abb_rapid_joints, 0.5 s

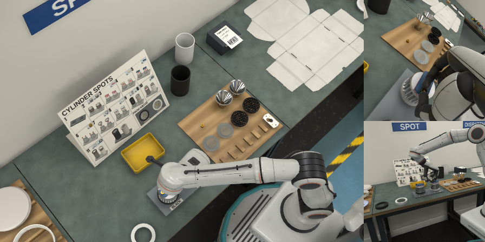R joints -41 16 92 -69 121 93, 488 220 86, 1 0 -100, -1 -100 0, 2, tips 24 50 155, 26 82 158, 9 64 89, -15 61 80, -31 60 72. Torso joints 325. Base. Camera 214 678 1566, 26 -36 -89, -76 -65 4
MoveAbsJ [-41.1,16.0,92.0,-68.6,120.6,92.9], vmax, fine, tool0;
g_MoveTo 1.6;
Set_thumb [24.0,50.2,154.7];
Set_index [26.0,81.9,157.6];
Set_middle [9.4,64.3,88.8];
Set_ring [-14.7,61.3,79.6];
Set_little [-31.3,59.8,72.4];
Set_torso [325.2];
Set_base [0.0,0.0,0.0];

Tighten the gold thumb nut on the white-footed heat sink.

g_MoveTo 7.9;
Set_thumb [24.5,46.7,154.7];
Set_index [25.1,88.7,156.7];
Set_middle [9.0,61.2,102.7];
Set_ring [-14.4,57.2,89.9];
Set_little [-30.2,56.2,80.7];
